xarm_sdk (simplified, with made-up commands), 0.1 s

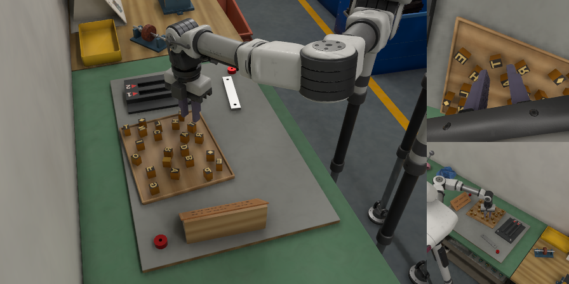R 676 -55 78, 0 0 -100, -62 78 0, 27. Base. Camera 822 780 772, -17 -71 -68, -96 26 -3
arm.set_servo_cartesian([676.2, -54.5, 78.3, -179.9, 0.1, -141.4])
arm.set_gripper_position(208)
base.move(0.0, 0.0, 0.0)

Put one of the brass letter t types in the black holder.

arm.set_servo_cartesian([677.2, -55.4, 57.3, -179.5, -0.2, -140.9])
arm.set_gripper_position(185)
base.move(-0.2, -0.1, 0.0)
